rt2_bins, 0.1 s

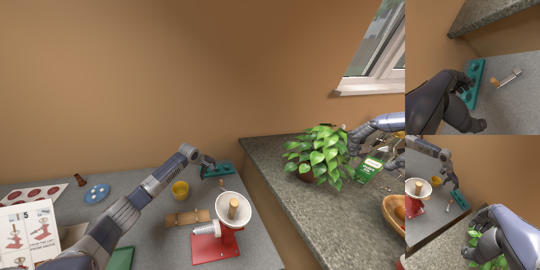R 399 -359 509, 0 0 -100, 76 65 0, 42, tips 15 18 124, 21 76 125, 4 75 126, -12 76 122, -28 78 109. L 626 36 158, 0 0 -100, -82 57 0, 71, tips 15 -4 124, 21 -90 125, 4 -90 125, -13 -90 121, -27 -90 109. Base. Camera 119 11 723, 84 9 -54, 11 -99 0

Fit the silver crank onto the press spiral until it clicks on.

0 129 127 127 128 128 128 143 128 128 128 128 128 128 128 128 128 128 128 128 128 128 128 129 127 127 128 128 128 68 128 128 128 128 128 128 128 128 128 128 128 128 128 128 128 128 128 128
